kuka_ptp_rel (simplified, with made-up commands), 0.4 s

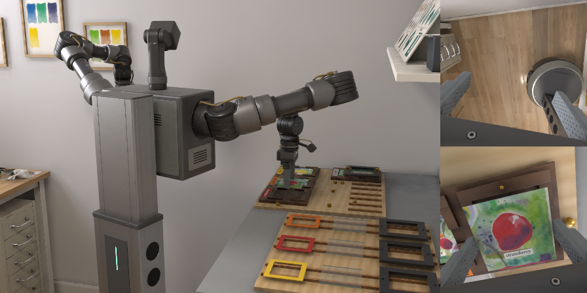R joints 114 49 -120 135 -71 2 63, 389 -319 79, 0 0 -100, -94 -33 0, 99. L joints -10 125 10 116 -71 29 128, 376 514 231, 0 0 -100, 0 -100 0, 110. Torso joints 721. Base. Camera -1223 -1192 650, 78 58 -23, 59 -81 -1

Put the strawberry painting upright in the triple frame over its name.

R: PTP_REL {A1 -2.75, A2 1.20, A3 -0.21, A4 -0.79, A5 1.54, A6 -3.08, A7 -1.90}
R: GRIP(95.3)
L: PTP_REL {A1 -0.11, A2 0.16, A3 0.19, A4 0.10, A5 0.05, A6 0.07, A7 0.24}
